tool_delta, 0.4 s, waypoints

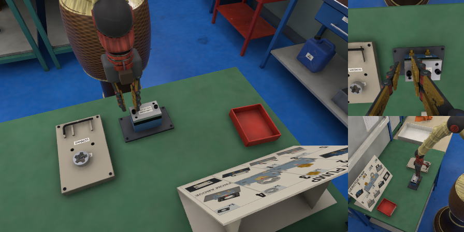R -110 518 431, 1 100 -1, 93 -1 36, 26. Base. Camera 619, 4 80 60, 100 -5 0

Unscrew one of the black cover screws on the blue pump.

R467494502501501500499 B500500501
